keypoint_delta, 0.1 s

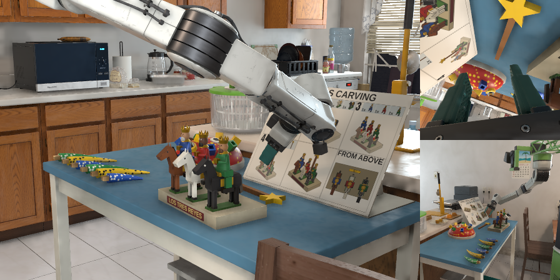R 153 277 1240, -25 69 68, -60 44 -67, 52. Base. Camera 403, 0 20 98, 100 0 0

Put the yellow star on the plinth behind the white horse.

R506519506488504497469479503 B500500500
